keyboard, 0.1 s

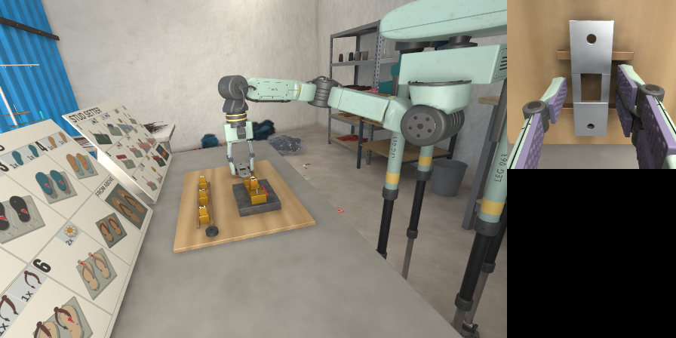R -65 290 753, 0 100 0, -98 0 -20, 49. Base. Camera 324, -3 37 93, 100 9 0

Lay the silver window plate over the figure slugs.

> x19
